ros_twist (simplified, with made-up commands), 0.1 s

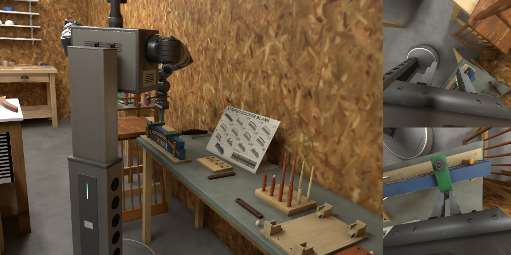R 548 20 156, 0 0 -100, 61 80 0, 12. L 447 316 307, 0 0 -100, 95 -32 0, 48. Base. Camera -1223 -903 667, 89 36 -27, 39 -92 5

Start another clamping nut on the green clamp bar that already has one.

right_twist: {linear: {x: 0.000, y: 0.000, z: 0.000}, angular: {x: 0.00, y: -0.01, z: -1.00}}
right_gripper: {position: 0.000}
left_twist: {linear: {x: 0.000, y: 0.000, z: 0.000}, angular: {x: 0.00, y: 0.00, z: 0.00}}
left_gripper: {position: 0.048}
cmd_vel: {linear: {x: 0.000, y: 0.000}, angular: {z: 0.00}}
